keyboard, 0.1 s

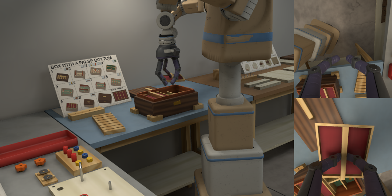R 116 414 1918, 0 100 0, 100 0 7, 5, tips 0 -9 145, 0 12 146. L 66 307 1315, 1 100 0, -89 0 -46, 14, tips 0 15 146, 0 -15 146. Base. Camera 1381, -2 27 96, 100 7 0

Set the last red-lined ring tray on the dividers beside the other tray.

R> d1 r5 s24 q4 x5
